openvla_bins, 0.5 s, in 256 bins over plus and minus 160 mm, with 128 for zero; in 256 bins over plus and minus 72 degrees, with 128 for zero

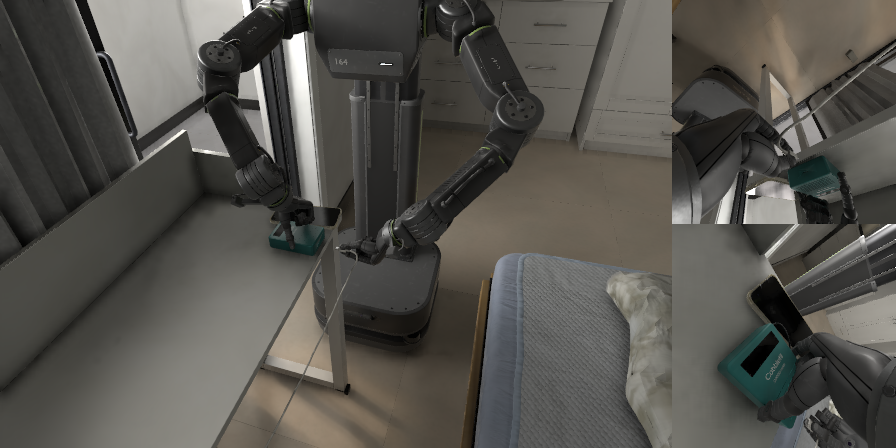R -83 27 1029, 26 90 35, 37 -43 83, 48, tips 13 -1 105, 13 81 105, 5 37 55, -8 33 49, -17 32 45. L 21 57 993, -94 -8 32, -19 -67 -72, 0, tips 12 -32 104, 14 -45 106, 5 -37 54, -8 -33 49, -18 -31 46. Camera 1414, -6 -79 -61

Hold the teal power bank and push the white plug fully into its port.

136 129 125 128 129 128 105 128 128 128 128 128 128 128 128 128 128 128 128 128 128 128 128 128 128 128 128 128 0 128 128 128 128 128 128 128 128 128 128 128 128 128 128 128
